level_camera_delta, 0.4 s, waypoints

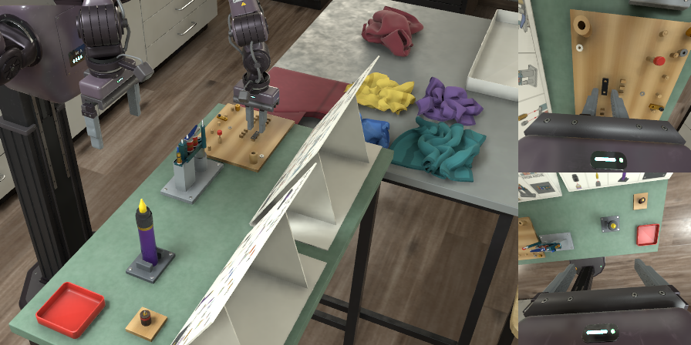R -269 719 1019, 0 100 0, -44 0 -90, 110. L -3 1004 1419, 0 100 -1, -91 1 42, 23. Base. Camera 1047, 0 63 77, 100 0 0

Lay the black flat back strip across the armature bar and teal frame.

R500500500 L500516501501500501500 B500500500
